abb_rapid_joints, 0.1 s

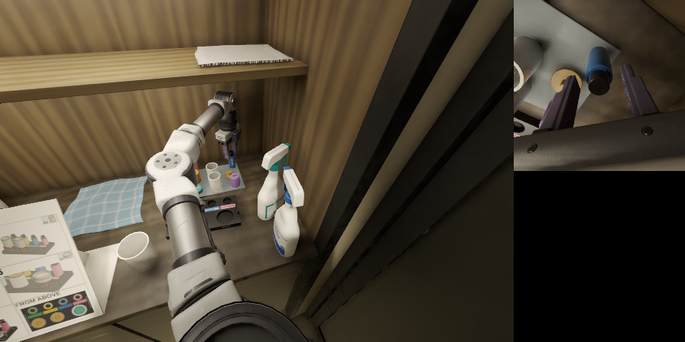R joints -25 96 91 51 85 93 101, 918 -7 165, 0 0 -100, 80 -60 0, 46. Torso joints 650. Base. Camera 253 -13 649, 74 -12 -67, -16 -99 0
MoveAbsJ [-25.1,95.8,90.8,51.0,85.0,92.9,100.6], vmax, fine, tool0;
g_MoveTo 46.1;
Set_torso [650.0];
Set_base [0.0,0.0,0.0];

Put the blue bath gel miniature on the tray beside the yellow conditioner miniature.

MoveAbsJ [-25.4,94.3,91.5,51.8,85.7,91.3,100.2], vmax, fine, tool0;
